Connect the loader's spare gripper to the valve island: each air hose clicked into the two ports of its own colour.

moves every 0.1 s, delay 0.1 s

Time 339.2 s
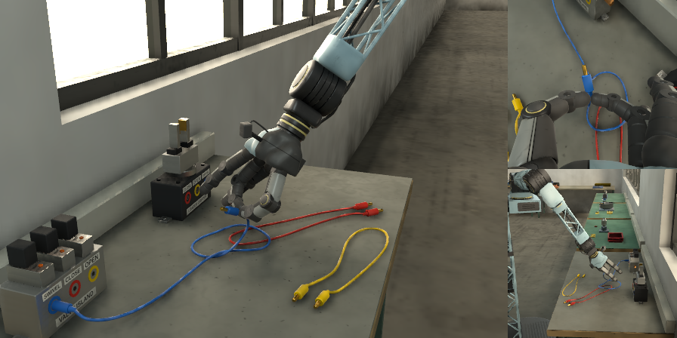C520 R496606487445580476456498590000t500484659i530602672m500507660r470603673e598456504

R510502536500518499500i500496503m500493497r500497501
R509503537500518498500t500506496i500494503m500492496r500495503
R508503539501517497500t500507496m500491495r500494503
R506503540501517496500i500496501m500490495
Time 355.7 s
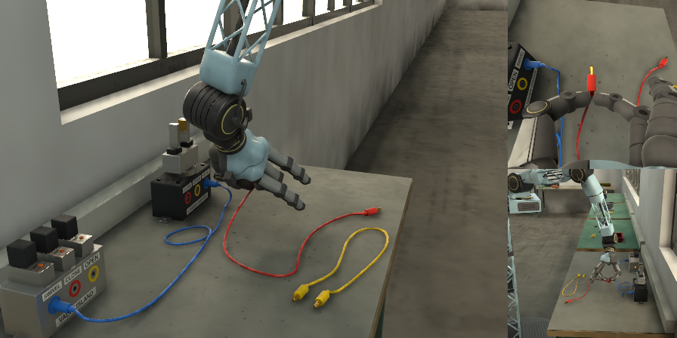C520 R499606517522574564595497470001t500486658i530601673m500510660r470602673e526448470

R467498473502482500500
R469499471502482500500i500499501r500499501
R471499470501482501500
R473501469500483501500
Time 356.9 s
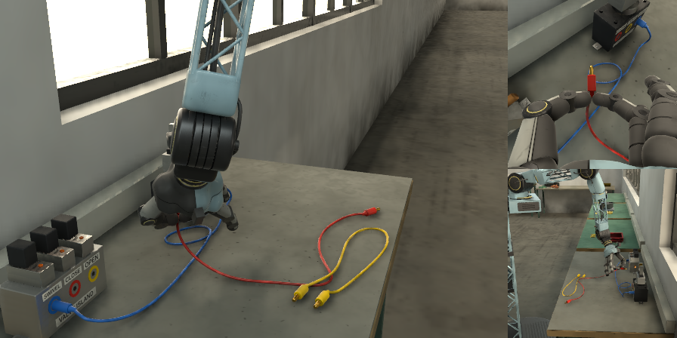C520 R466607477475575562592498540001t500486658i530598675m500510660r470597675e511445453

R487505455495485497500t500505497i500498501m500492496r500498501
R489505454495485496500m500491495
R490505454495485496500m500492496
R490506454495486496500m500491495
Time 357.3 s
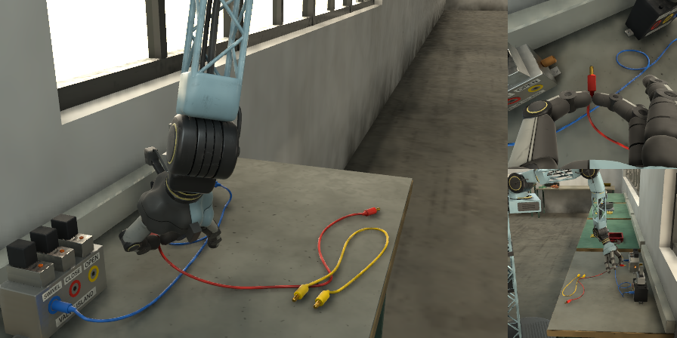C520 R460609458466579551581497559001t500486659i530595676m500510661r470595676e508444448

R491507455495485495500t500506496
R491507457495484495500t500505497i500499500m500493496
R491506463496483495500t500504498i500501499m500494497r500502499
R490506471497483496500t500504497m500493496
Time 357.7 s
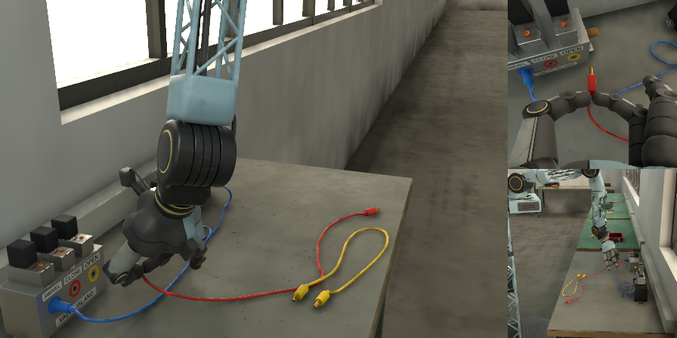C520 R455612439462585537566496575001t500486659i530595676m500510661r470595676e504444441

R488506482497484497500t500505497m500492496r500501500
R487507491498486498500i500500501m500491495r500499500
R486506499499490499500t500506496i500499501
R487504502499494500500t500507496m500489494
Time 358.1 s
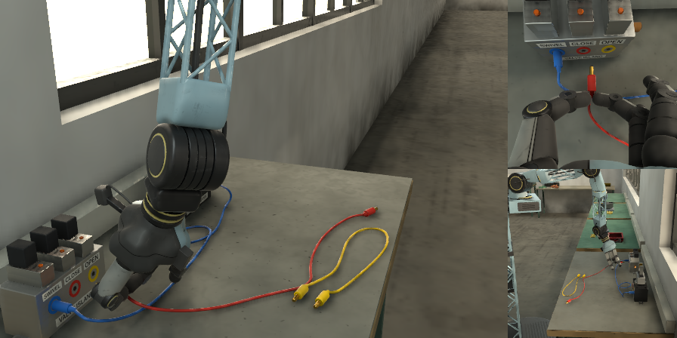C520 R451615430459587526547496588001t500486659i530596675m500510661r470596676e502444439

R492502502t500506496m500491495
Rt500504498i500499500m500494497
R500500501i500502499m500495497r500503499
Ri500505498r500505498
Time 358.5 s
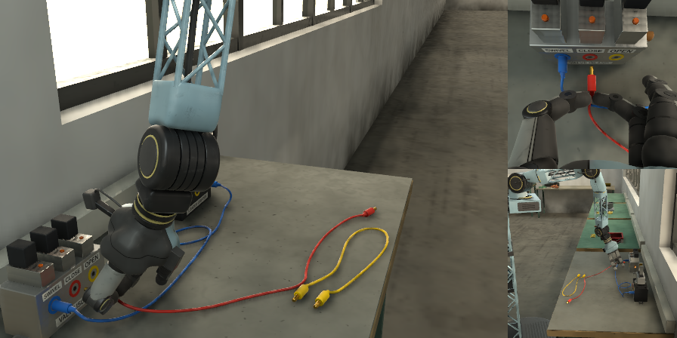C520 R447616431458588523542497591001t500486659i530595676m500510661r470595676e502446439

R499500500i500506497r500505498
R495500500r500504498
R490500501
R489501502500500499500i500502499r500502499
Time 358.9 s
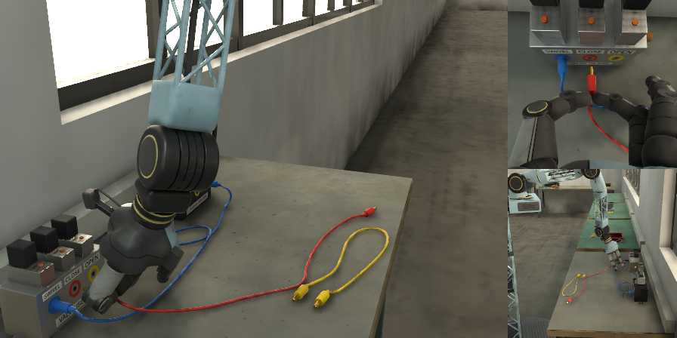C520 R446616431457588523542497591001t500486659i530600674m500510661r470600673e502446438

R491501503
R494500502
R496499501
hold
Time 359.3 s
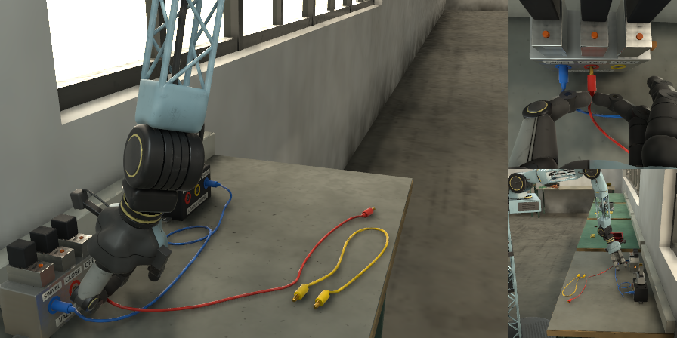C520 R443617432458588523542496591001t500486659i530602673m500510661r470602673e501446436

hold
hold
R497500501
R493500503
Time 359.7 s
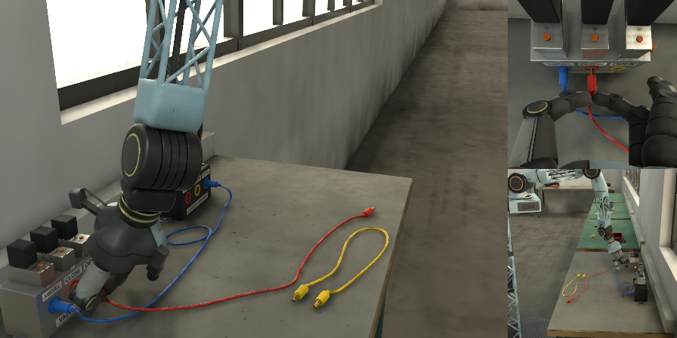C520 R442617432458588523542496591001t500486659i530602673m500510661r470602673e501446436

R490500504m500494497
R487499505t500504497i500498501m500493496r500498501
R487500505t500505497i500496502m500492496r500496502
R484499508i500495502m500491495r500495502
